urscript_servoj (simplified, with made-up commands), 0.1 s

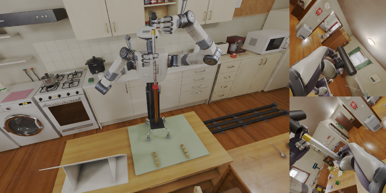R joints 78 29 -35 122 54 -62 125, 480 25 667, 7 100 0, 100 -7 0, 0, tips 18 44 123, 22 55 122, 4 54 120, -9 38 76, -22 39 59. L joints 112 36 -50 98 80 -56 120, 487 16 834, 8 -100 0, -100 -8 0, 23, tips 15 -27 124, 24 -65 125, 6 -65 125, -10 -43 56, -22 -42 51. Torso joints 822. Base. Camera 1212 -19 927, -80 -5 -59, -1 100 -8
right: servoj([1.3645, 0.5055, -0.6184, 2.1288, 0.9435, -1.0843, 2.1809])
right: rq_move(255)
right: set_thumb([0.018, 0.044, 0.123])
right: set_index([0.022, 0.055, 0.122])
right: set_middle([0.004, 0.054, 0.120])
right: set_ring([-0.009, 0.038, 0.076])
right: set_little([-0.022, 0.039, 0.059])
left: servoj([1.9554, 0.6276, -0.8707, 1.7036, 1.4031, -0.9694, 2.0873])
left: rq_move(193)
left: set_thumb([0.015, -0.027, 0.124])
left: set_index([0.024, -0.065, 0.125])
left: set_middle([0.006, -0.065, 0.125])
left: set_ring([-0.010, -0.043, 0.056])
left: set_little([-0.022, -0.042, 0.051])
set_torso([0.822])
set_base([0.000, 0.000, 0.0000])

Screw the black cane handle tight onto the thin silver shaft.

right: servoj([1.3477, 0.5048, -0.6192, 2.1362, 0.9300, -1.0762, 2.1902])
right: set_thumb([0.019, 0.049, 0.121])
right: set_index([0.021, 0.046, 0.117])
right: set_middle([0.004, 0.048, 0.115])
right: set_ring([-0.010, 0.041, 0.083])
right: set_little([-0.021, 0.040, 0.059])
left: servoj([1.9485, 0.6485, -0.8824, 1.7253, 1.4064, -0.9441, 2.0977])
left: rq_move(233)
left: set_thumb([0.017, -0.051, 0.116])
left: set_index([0.021, -0.052, 0.121])
left: set_middle([0.005, -0.054, 0.120])
left: set_little([-0.021, -0.041, 0.052])
set_base([0.000, 0.000, -0.0001])
